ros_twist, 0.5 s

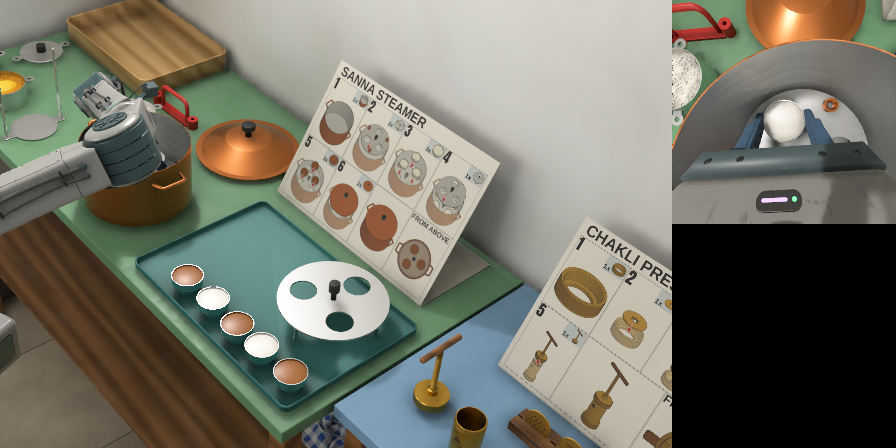R 672 -13 54, 48 -13 -87, -27 -96 -1, 56. Camera -628 -1066 1271, 70 33 -64, 49 -87 8

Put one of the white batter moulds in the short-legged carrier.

twist: {linear: {x: 0.000, y: 0.001, z: -0.018}, angular: {x: 0.00, y: 0.00, z: 0.00}}
gripper: {position: 0.046}
